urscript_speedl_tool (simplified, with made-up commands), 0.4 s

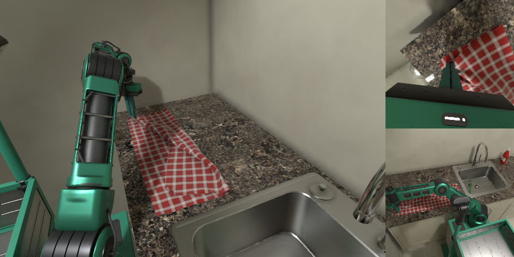R -322 510 1005, 0 100 1, 95 0 -33, 3. Camera 1444, -3 51 86, 100 5 0

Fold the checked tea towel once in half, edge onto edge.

speedl(in_tool([0.005, -0.002, 0.001, 0.00, 0.00, 0.00]), a=5)
rq_move(243)
